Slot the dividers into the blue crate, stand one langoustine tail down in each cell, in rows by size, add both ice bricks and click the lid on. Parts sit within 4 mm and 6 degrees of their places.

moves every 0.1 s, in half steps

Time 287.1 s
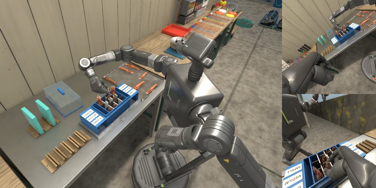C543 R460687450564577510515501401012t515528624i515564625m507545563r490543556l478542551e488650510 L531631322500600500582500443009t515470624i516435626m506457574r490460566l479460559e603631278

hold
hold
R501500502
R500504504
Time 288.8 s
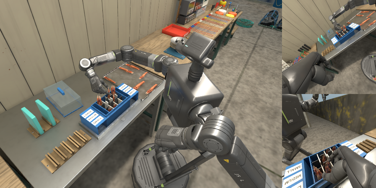C543 R461688451564577510515501401026t514514624i515564625m507545563r490543556l478542551e488650510 L531631322500600500582500443009t515470624i516435626m506457574r490460566l479460559e603631278

hold
hold
hold
R499498498
R500498496
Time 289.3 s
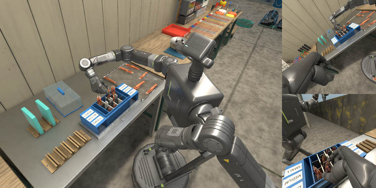C543 R461688450564577510515501401025t514514624i515564625m507545563r490543556l478542551e488650510 L531631322500600500582500443009t515470624i516435626m506457574r490460566l479460559e603631278

hold
R503498496
R502498495
R502498495
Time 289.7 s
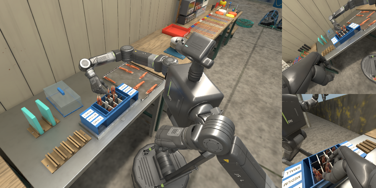C543 R461688449564577510515501401025t514514624i515564625m507545563r490543556l478542551e488650510 L531631322500600500582500443009t515470624i516435626m506457574r490460566l479460559e603631278

R500498496
hold
R500494500
R500480500
